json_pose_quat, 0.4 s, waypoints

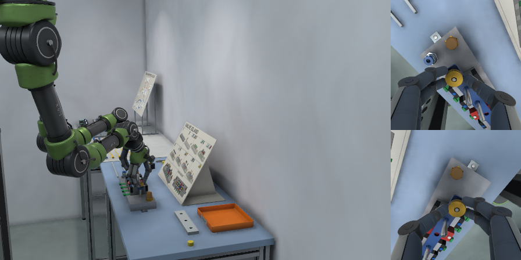R 430 188 891, -1 0 -100, -81 -58 0, 21, tips 0 -19 144, 12 19 146, -12 19 146. L 431 406 892, -1 0 -100, 76 -65 0, 26, tips 0 22 144, 12 -22 147, -12 -22 146. Base. Camera 168 -1431 1453, 29 94 -21, 96 -29 0
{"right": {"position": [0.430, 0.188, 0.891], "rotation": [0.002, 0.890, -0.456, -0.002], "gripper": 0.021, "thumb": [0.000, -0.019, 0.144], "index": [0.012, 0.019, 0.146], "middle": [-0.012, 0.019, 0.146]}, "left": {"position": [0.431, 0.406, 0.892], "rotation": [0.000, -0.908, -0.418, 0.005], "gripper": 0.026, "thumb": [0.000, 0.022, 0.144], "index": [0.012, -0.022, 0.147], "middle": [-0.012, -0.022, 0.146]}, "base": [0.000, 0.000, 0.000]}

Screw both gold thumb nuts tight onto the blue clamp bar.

{"right": {"position": [0.431, 0.186, 0.891], "rotation": [0.002, 0.629, -0.777, -0.001], "gripper": 0.005, "thumb": [0.000, -0.006, 0.139], "index": [0.012, 0.009, 0.142], "middle": [-0.012, 0.008, 0.142]}, "left": {"position": [0.430, 0.408, 0.892], "rotation": [0.000, -0.647, -0.762, 0.002], "gripper": 0.030, "thumb": [0.000, 0.024, 0.144], "index": [0.012, -0.025, 0.147], "middle": [-0.012, -0.024, 0.146]}}
